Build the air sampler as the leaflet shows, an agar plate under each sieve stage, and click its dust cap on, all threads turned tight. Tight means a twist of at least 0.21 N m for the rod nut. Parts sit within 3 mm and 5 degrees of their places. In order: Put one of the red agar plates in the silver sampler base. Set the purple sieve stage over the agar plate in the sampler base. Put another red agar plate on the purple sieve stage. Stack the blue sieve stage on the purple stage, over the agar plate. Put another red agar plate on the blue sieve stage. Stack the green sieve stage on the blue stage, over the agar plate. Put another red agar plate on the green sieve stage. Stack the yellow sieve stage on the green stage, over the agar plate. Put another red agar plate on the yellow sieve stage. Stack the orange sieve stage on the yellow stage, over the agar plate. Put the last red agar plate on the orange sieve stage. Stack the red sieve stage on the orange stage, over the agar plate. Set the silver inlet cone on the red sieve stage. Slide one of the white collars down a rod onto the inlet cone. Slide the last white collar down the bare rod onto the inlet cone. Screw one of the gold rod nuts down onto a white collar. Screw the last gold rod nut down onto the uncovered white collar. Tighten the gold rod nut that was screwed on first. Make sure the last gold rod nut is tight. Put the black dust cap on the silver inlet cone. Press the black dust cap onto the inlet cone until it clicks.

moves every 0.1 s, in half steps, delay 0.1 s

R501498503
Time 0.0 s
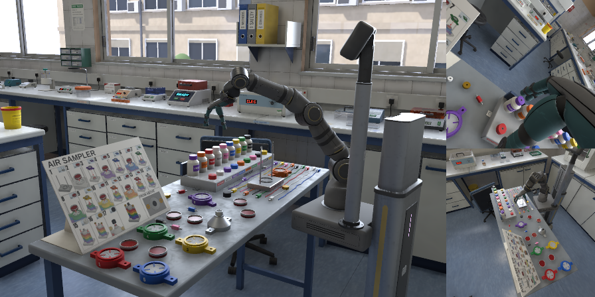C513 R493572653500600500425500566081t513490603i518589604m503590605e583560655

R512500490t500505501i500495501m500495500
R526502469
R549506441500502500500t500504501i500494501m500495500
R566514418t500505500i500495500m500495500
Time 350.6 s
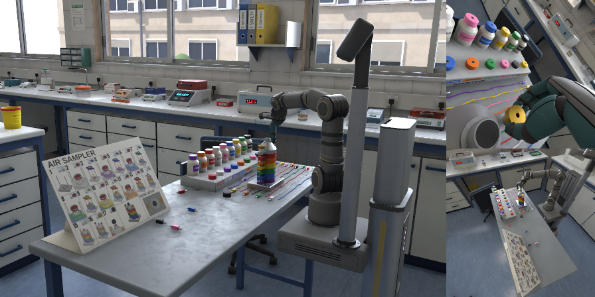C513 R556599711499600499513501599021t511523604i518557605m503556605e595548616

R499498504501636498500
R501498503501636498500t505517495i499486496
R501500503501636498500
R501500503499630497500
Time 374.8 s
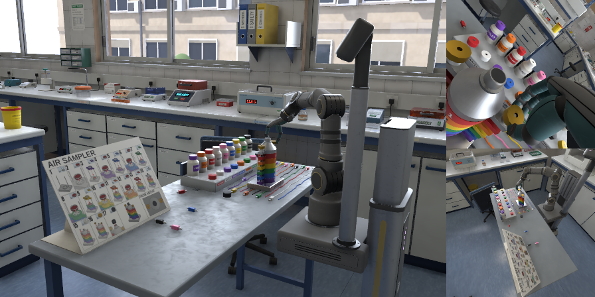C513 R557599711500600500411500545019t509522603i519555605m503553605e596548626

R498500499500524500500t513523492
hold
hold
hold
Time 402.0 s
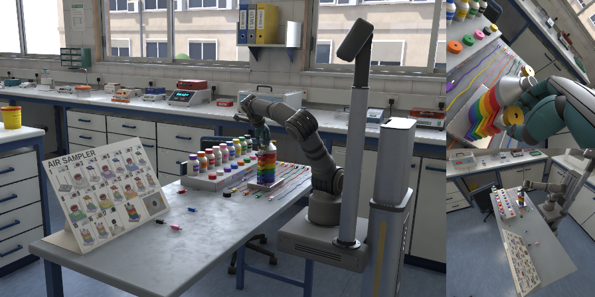C513 R542599686500600500564500577021t508522604i518556605m503555605e565560597

R500494500499500502500t501499500i500502500m500502500
R500476500500494500500t502498500i500502500m500502500
R502454505500486500500t501498500i500502500m500502500
R515430524500468500500t503493500i499507499m500507499
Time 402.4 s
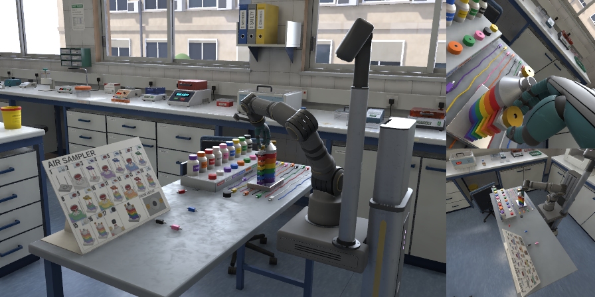C513 R542598686500600500564500577026t507520604i518559606m503557606e566560597

R529420549498450499500t503495501i500506500
R549436582498436499500t504496501i500504500m500505500e563460544
R562466605500432500500
R563508608500432500500t502500500
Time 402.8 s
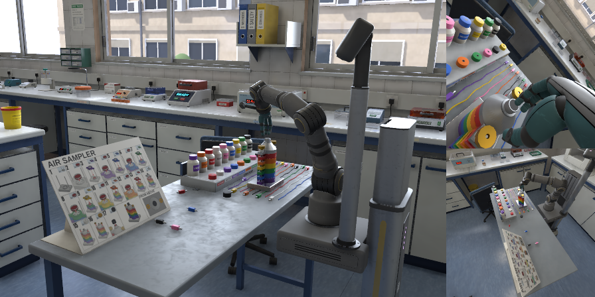C513 R547584696500600499535501594038t511514605i518565605m503564605e577552604

R557540595502434501500
R535562562502442501500
R517568530502456501500
R504548508500474500500
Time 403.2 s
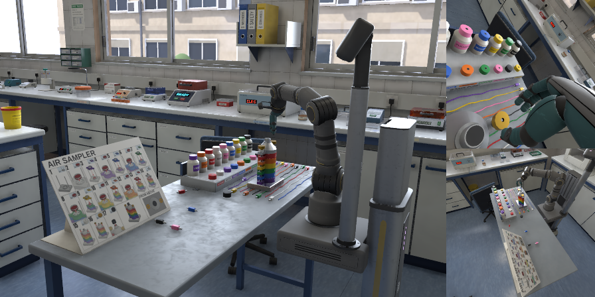C513 R557591711500600499497501600038t512514604i518565605m503564605e586549611

R499524502500488500500
hold
hold
hold
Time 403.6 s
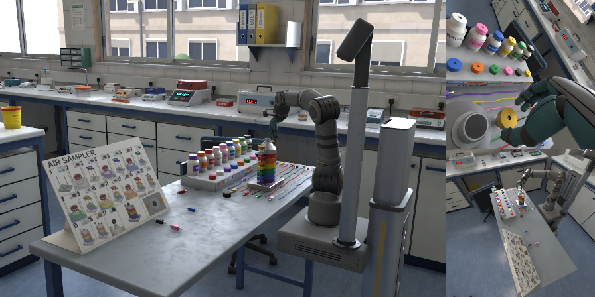C513 R557596711500600500489500599038t512514604i518565605m503564605e587549611

R498504499
R498510499
R498516499
R499516502
R499514502
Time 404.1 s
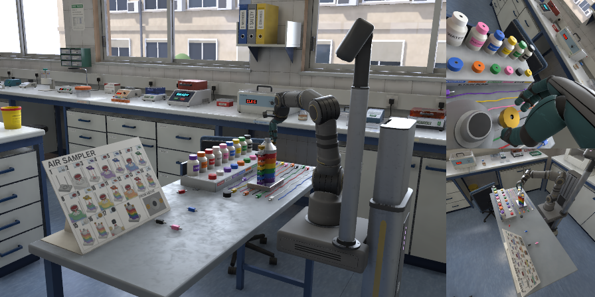C513 R557597711500600500489500599038t512514604i518565605m503564605e587549611

R499510502
hold
hold
hold
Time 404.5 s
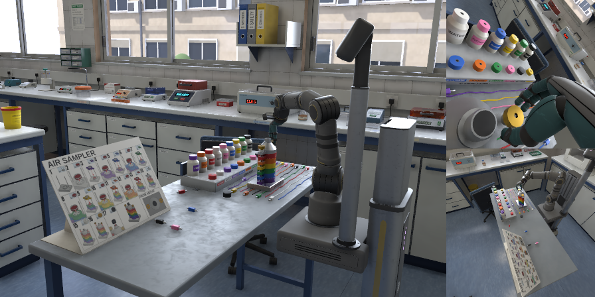C513 R557599711500600500489500599038t512514604i518565605m503564605e587549611

Rt500505500i500495500m500495500
hold
Rt500505500i500495500m500495500
Rt500504500i500495500m500495500
Rt500504500i500495500m500495500
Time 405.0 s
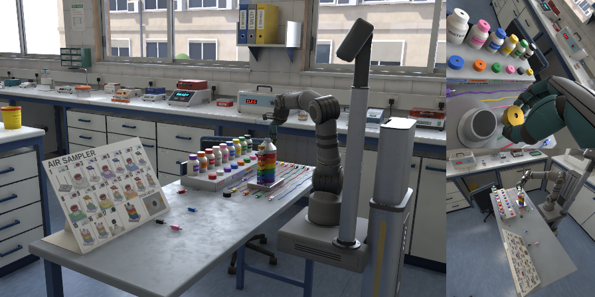C513 R557599711500600500489500599027t513519605i518559605m503558605e587549611

Rt500499500i500494500m500495500
Ri500500499m500494500
Rt501510498i499494498m500497499
Rt502520495i499489497m500496498
Rt502523493i499486496m501495497
R500500500502512501500t501518495i500489497
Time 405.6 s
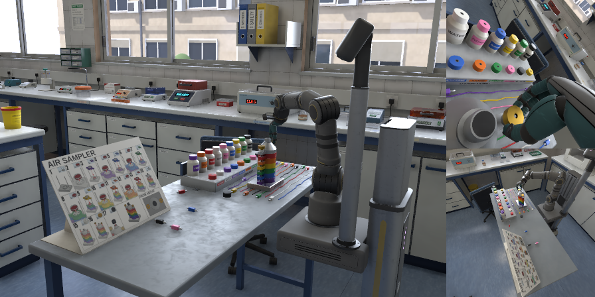C513 R557599711500600500489500599023t513520604i518557605m503555606e587549611

R502502501502532501500i500488496e479504494
R502502501500550500500
R502502501500560500500t502518495
R502502501500550500500t504520494i498487496m500492497
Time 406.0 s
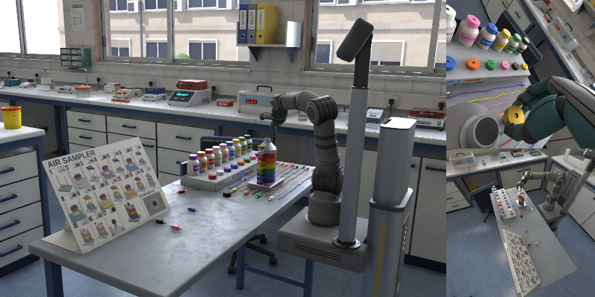C513 R556599711500600500504500600022t511521604i519556605m504556605e584549611

R504502501500530500500t506522493i498486496m500490496
Rt507523492i498486495
Rt508523492
Rt509523492
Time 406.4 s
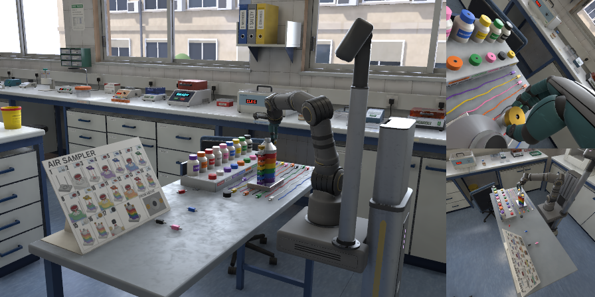C513 R556599711500600501526499597021t509522604i519555605m504556605e581550612

hold
Rt504512497i499493498m500495498
R504500499t499500500i500499500m500499500
R504498499t499499500i500501500m500501500
Rt500499500i499502500m500502500
R502498501500488500500t500499500i499501500m500502500
R500500500500462500500t500498500i500502500m500503500
